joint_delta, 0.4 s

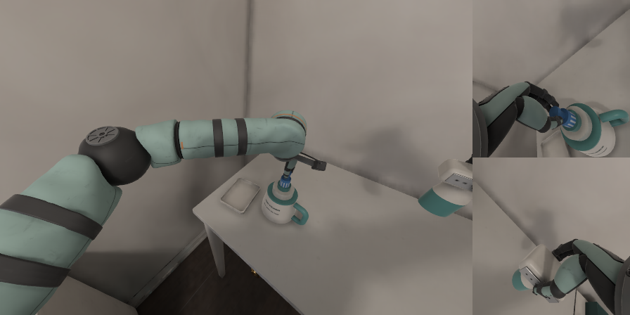R joints 147 121 -110 122 -142 114 -154, 415 -469 300, 0 0 -100, 76 -65 0, 51, tips 13 8 104, 18 71 105, 3 71 105. L joints 112 20 -77 78 92 -79 84, 544 -157 191, -2 -3 -100, -89 46 0, 14, tips 12 -27 104, 20 -53 105, 5 -54 104. Torso joints 174. Base. Head 0 26. Camera 199 -3 521, 78 0 -62, 0 -100 0

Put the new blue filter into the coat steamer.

R500499500499500500499485t504546483i500470493m500483497 L470491483508458522512486t501482494i499509497m500508498 B500500500
